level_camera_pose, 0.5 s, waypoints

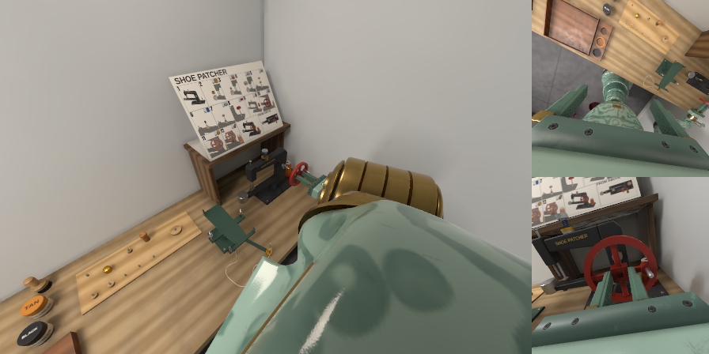R 166 544 610, -70 0 72, 71 2 70, 28. L -336 83 66, 0 100 0, 50 0 87, 110. Base. Head -60 42. Camera 1449, 0 67 74, 100 0 0
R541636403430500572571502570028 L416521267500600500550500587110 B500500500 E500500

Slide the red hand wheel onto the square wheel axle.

R540636404430499571571502570016 L416521266
